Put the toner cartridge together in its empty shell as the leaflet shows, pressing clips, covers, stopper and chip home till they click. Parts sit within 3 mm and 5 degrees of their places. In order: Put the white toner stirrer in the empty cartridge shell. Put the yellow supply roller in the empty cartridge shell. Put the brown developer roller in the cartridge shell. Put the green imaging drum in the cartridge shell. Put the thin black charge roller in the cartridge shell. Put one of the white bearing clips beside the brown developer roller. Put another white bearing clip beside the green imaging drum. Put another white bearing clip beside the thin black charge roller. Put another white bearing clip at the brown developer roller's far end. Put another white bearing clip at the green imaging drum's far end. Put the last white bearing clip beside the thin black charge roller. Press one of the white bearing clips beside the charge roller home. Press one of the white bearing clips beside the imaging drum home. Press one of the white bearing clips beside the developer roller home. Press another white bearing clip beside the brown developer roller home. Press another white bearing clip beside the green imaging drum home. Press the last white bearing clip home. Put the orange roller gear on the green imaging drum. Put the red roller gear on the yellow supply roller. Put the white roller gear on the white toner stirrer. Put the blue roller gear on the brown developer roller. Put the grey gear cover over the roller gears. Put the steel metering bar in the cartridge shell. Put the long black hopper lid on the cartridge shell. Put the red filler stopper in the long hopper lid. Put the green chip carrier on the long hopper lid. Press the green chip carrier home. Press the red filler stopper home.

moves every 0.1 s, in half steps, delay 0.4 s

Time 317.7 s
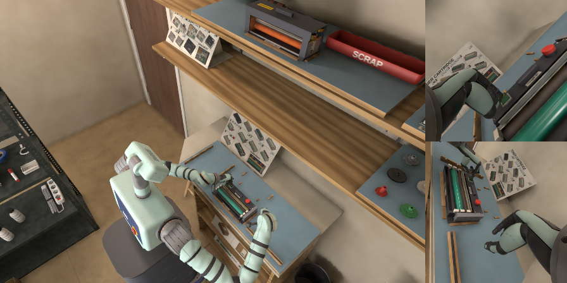C548 R554818397500600500523500597012t513522605i513557605m505536562e516804318 L518838464535593508419534453000t518463568i514459605m505464563e422827487

hold
hold
L500526500
L500530500
Li500506498
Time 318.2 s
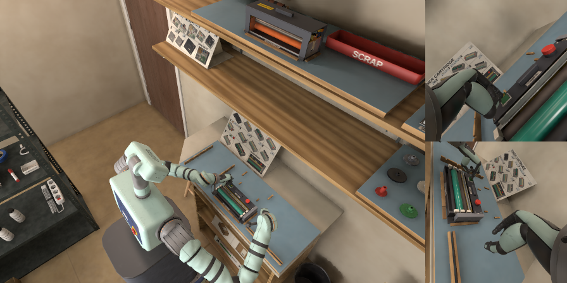C548 R554818397500600500523500597012t513522605i513557605m505536562e516804318 L518839464535593508419535453000t518463568i515458605m505464563e422827487

hold
hold
L502530504i501508497
hold
Li501508497
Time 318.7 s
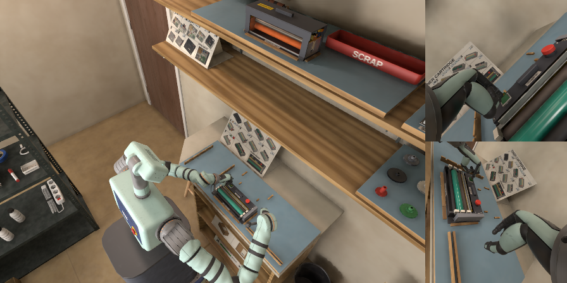C548 R554818397500600500523500597012t513522605i513557605m505536562e516804318 L518839464536593508419535453000t518463568i514457605m505464563e422827487

Li501509497
hold
Li502510496
L500532503i501508497
L500536503
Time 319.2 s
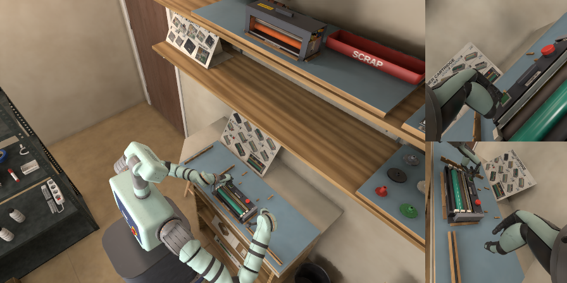C548 R554818397500600500523500597012t513522605i513557605m505536562e516804318 L518839464536593508419535453000t518463568i514458605m505464563e422827487

hold
hold
Li501506498
hold
hold
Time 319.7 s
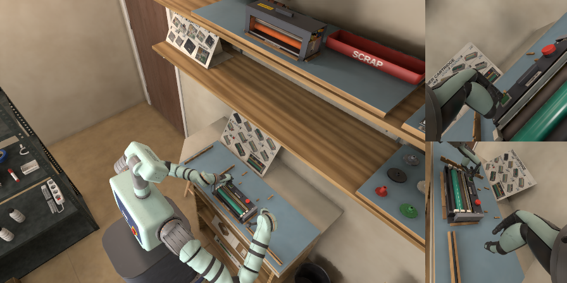C548 R554818397500600500523500597012t513522605i513557605m505536562e516804318 L518839464536593508419536453000t518463568i514460604m505464563e422827487

L500526503
L500512503
L499494502i501508497e507494501
L497476500e510490500
L496468499i501506497e510492498
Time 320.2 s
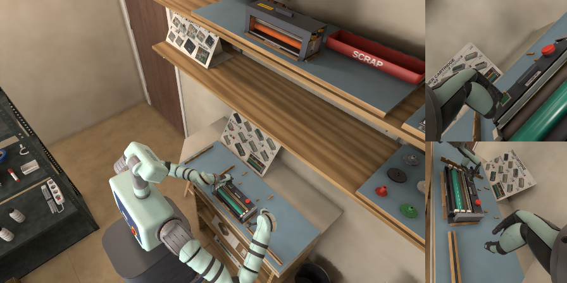C548 R554818396500600500523499597012t513522605i513557605m505536562e516804318 L518839464536593508419536453000t518463568i514459605m505464563e422827487

L494470498i500499500e510492498
L494484498
Li499496502
L499498502
Li500498501
